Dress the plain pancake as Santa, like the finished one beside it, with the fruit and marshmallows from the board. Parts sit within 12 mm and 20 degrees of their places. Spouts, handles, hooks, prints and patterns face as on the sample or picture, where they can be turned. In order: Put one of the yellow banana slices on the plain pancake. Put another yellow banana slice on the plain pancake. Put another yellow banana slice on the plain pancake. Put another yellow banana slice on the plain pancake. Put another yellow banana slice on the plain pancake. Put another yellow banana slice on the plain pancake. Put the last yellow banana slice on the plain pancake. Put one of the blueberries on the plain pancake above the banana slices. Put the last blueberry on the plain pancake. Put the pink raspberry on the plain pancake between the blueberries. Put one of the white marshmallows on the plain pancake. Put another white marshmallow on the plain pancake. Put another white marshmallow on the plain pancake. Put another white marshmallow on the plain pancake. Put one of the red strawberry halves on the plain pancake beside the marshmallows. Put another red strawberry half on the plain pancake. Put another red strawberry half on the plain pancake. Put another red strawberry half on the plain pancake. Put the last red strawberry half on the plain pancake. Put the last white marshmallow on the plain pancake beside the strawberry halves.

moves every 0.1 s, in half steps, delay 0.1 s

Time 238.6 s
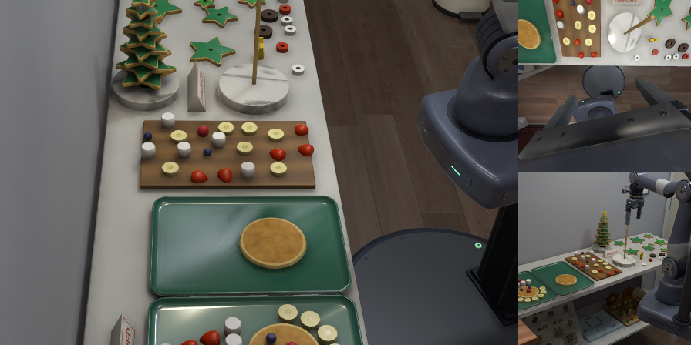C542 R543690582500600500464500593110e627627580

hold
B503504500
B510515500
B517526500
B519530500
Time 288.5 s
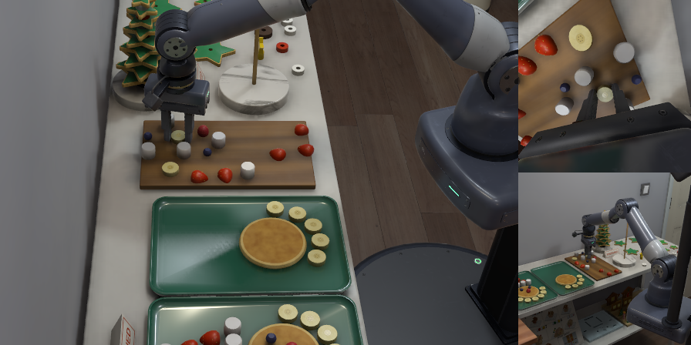C542 R475764558500600500401500517028e550667562

hold
hold
R502480500
R502464499
R502472499
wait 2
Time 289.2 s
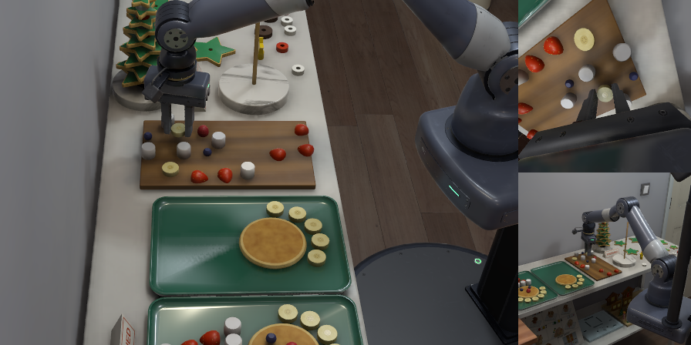C542 R475759558500600500401500517028e551665562

R502498500
hold
R502492500
R502478500
R502462499
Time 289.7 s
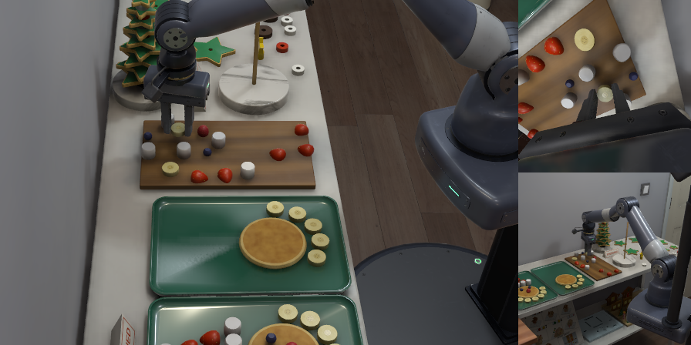C542 R475758558500600500401500516028e552664562

R506452493500498502500
R515454481
R530466462500496500500
R542476442
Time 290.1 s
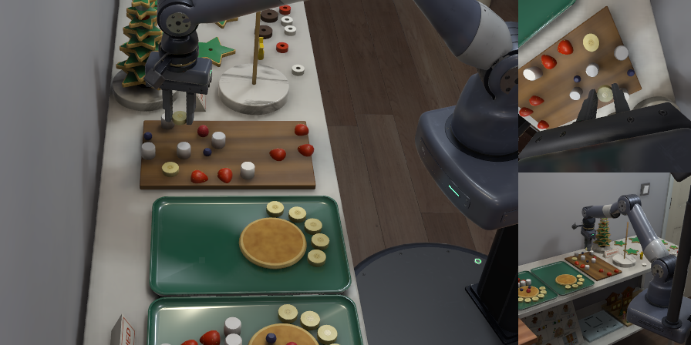C542 R477749555500600500401500515028e556658560

R551486428500496500500
R557496424500494500500
R557498422500494500500
R557498422
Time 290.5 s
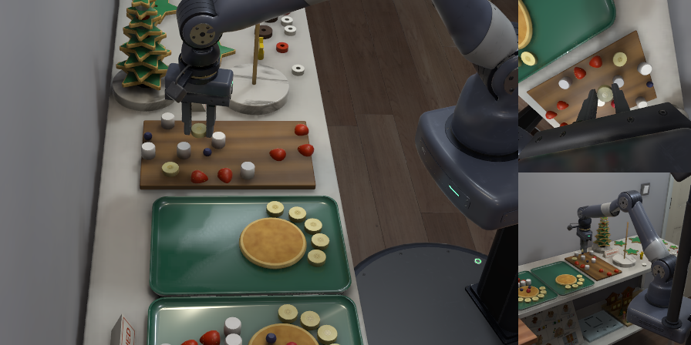C542 R489747539500600500401500511028e564652553

R558498420500496500500
R560498420500496500500
R559498422498496500500
R557498422499496498500
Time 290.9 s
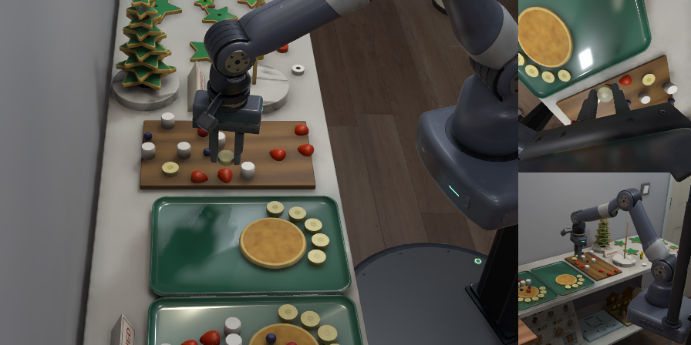C542 R501747521499600500400499509028e571647545

R555500421500494498500
R557498422500494500500
R557498422
R557508422498496500500
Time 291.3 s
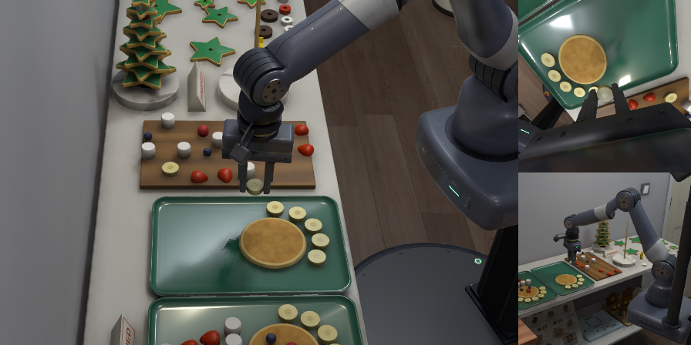C542 R514747503500600501400500505028e577646538

R557538424
R556556426500496500500
R553544431500494500500
R544524441
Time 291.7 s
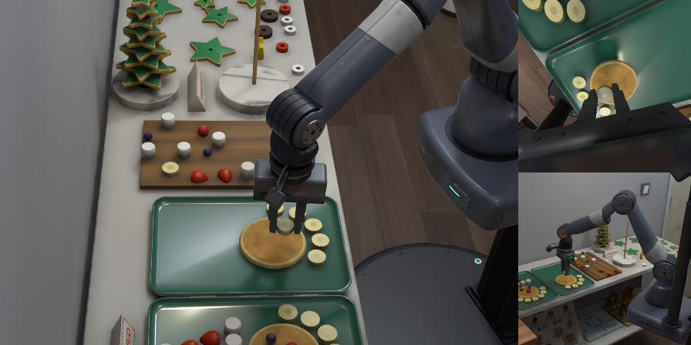C542 R526755486500600501400500502028e580649528

R531514458498496500500
R518510478
R508506492
hold
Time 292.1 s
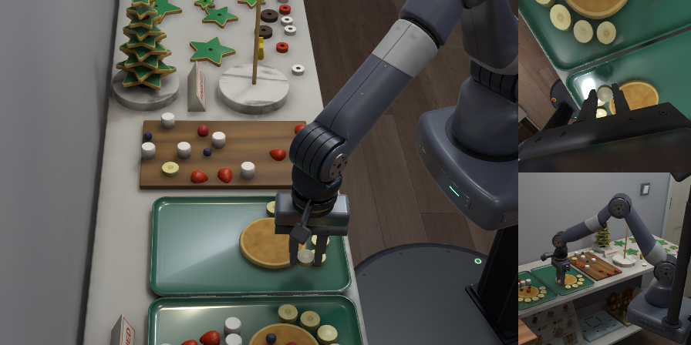C542 R532759478500600500400500499028e581650524

hold
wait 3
R501496504
hold
hold
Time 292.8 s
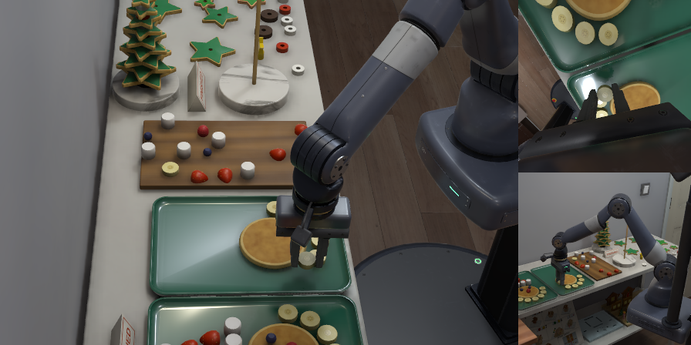C542 R532758478500600500400500499028e581650525

hold
R500512502
R500524502
R500528502
R501524502
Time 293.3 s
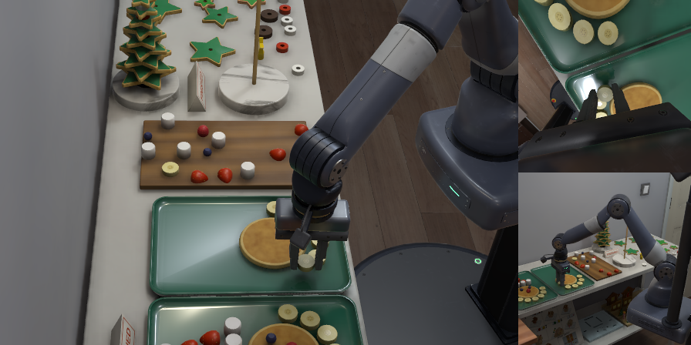C542 R531762478500600500400500499028e579652523

R501516502
R501510502500500500507
hold
hold
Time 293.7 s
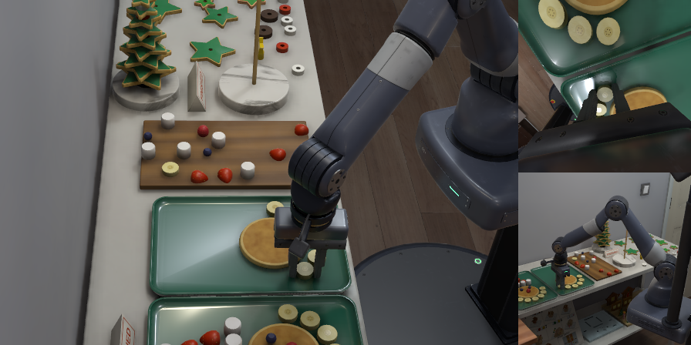C542 R532766478500600500400500499035e578653522

hold
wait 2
R500482502
R500464502
R494454509500502500500
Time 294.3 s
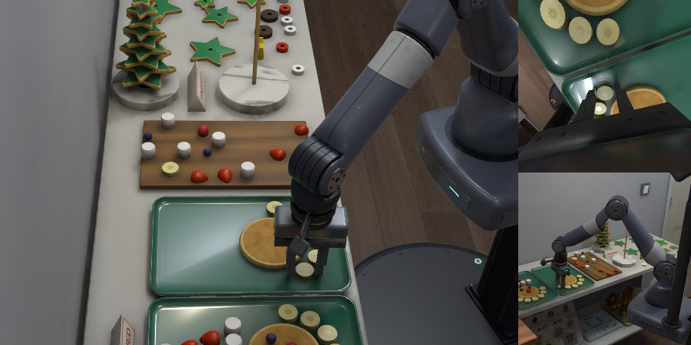C542 R531762478500600500400500499035e579652523

R485452517500504500508
R466458535500506500500
R450468551500508500500
R438484565500508500500
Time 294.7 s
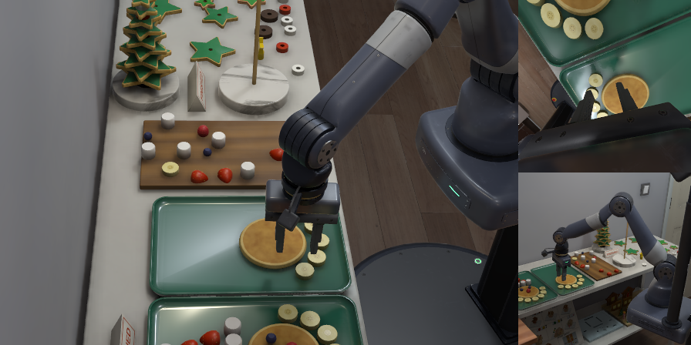C542 R524753485500600500400500504043e579649529

R430494573500508500500
R425498576500508500500
R425500576500508502500
R427500576500508502500
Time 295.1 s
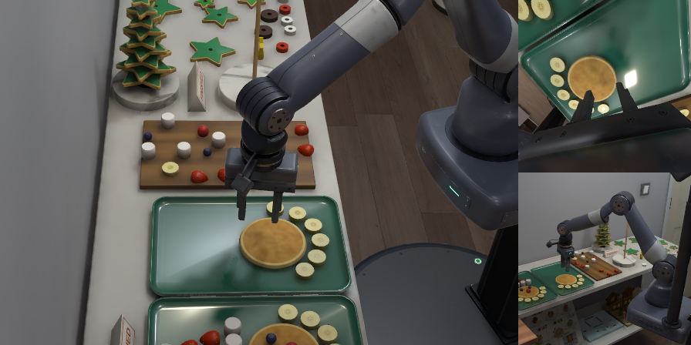C542 R508753501500600500400500510043e571651536

R427498576500508500500
R427500574500508500500
R425500576500508502500
R425498576502508500500
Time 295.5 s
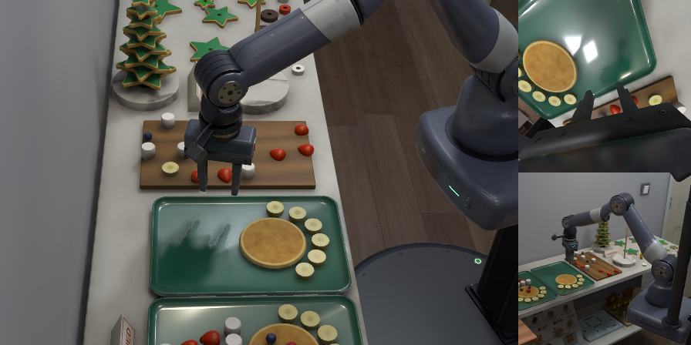C542 R491753517500600499401500516043e562657543

R428500572502508500500
R433508568500508502500
R443514560500508502500
R458514543500508500500
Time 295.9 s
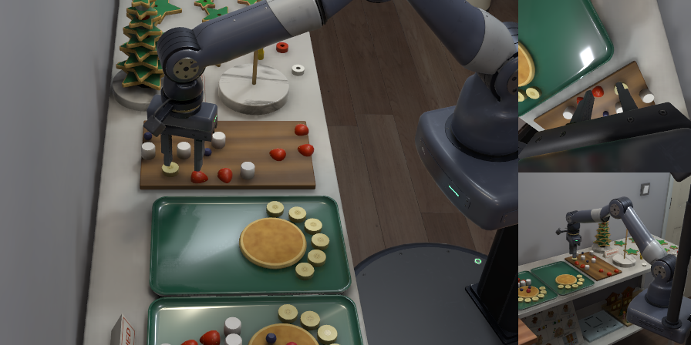C542 R476754532500600500402500522043e552665550

R475512527500506500500
R488506514
hold
hold
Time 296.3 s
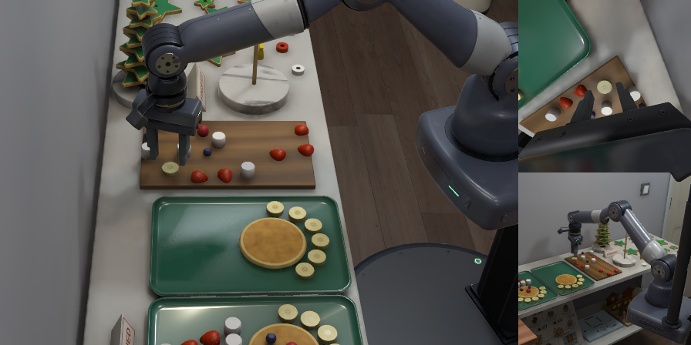C542 R472756535500600500403500525043e550669551

hold
hold
hold
R502498499
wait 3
